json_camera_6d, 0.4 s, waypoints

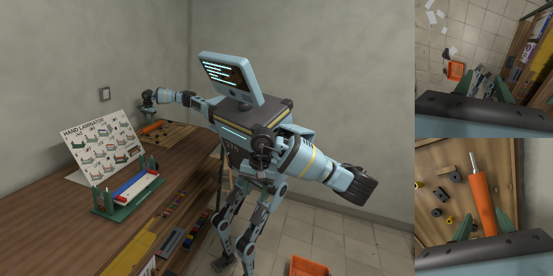R -438 -119 1766, -6 91 41, -92 -21 34, 52. L 159 197 805, -5 91 41, -93 -20 32, 48. Base. Camera 719, 5 -91 -41
{"right": {"position": [-0.438, -0.119, 1.766], "rotation": [-0.395, 0.357, -0.846, -0.917, -0.211, 0.339], "gripper": 0.052}, "left": {"position": [0.159, 0.197, 0.805], "rotation": [-0.372, 0.360, -0.856, -0.927, -0.198, 0.319], "gripper": 0.048}, "base": [0.000, 0.000, 0.000]}

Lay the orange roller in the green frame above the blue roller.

{"right": {"position": [-0.426, -0.107, 1.814], "rotation": [-0.396, 0.361, -0.844, -0.916, -0.216, 0.337], "gripper": 0.052}, "left": {"position": [0.159, 0.197, 0.805], "rotation": [-0.372, 0.360, -0.856, -0.927, -0.198, 0.319], "gripper": 0.048}, "base": [0.000, 0.000, 0.000]}
